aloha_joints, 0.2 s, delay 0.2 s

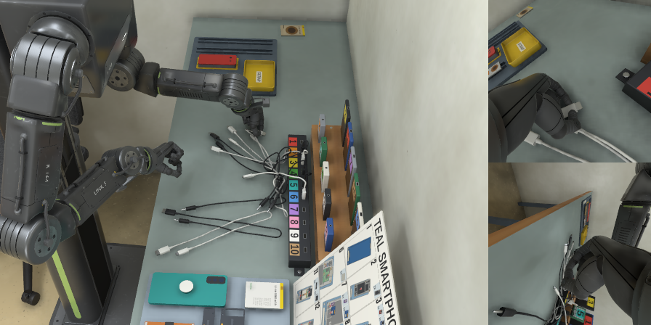R joints -11 38 -66 121 -28 -29 -24, 237 0 66, 74 10 -67, -14 99 0, 0, tips 14 33 90, 16 42 91, 5 37 57, -8 35 50, -18 33 46. L joints -9 0 -5 99 -24 -77 97, 412 226 1, 24 -27 -93, -14 -96 24, 5, tips 15 -26 91, 15 -49 92, 5 -38 53, -8 -34 48, -18 -34 44. Torso joints 879. Base. Camera 492 -991 1109, -7 70 -71, 99 11 0
[-0.150, 0.005, -0.096, 1.735, -0.419, -1.340, 1.694, 0.06, 0.015, -0.026, 0.091, 0.015, -0.049, 0.092, 0.005, -0.038, 0.053, -0.008, -0.034, 0.048, -0.018, -0.034, 0.044, -0.196, 0.668, -1.149, 2.114, -0.481, -0.503, -0.419, 0.00, 0.014, 0.033, 0.090, 0.016, 0.042, 0.091, 0.005, 0.037, 0.057, -0.008, 0.035, 0.050, -0.018, 0.033, 0.046, 0.879, 0.000, 0.000, 0.000]

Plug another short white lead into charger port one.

[-0.127, 0.026, -0.101, 1.702, -0.450, -1.321, 1.687, 0.00, 0.014, -0.029, 0.090, 0.015, -0.046, 0.091, 0.005, -0.037, 0.057, -0.009, -0.035, 0.050, -0.018, -0.034, 0.045, -0.196, 0.667, -1.149, 2.114, -0.481, -0.502, -0.419, 0.00, 0.014, 0.034, 0.089, 0.017, 0.040, 0.090, 0.005, 0.037, 0.056, -0.008, 0.035, 0.050, -0.018, 0.033, 0.046, 0.879, 0.000, 0.000, 0.000]
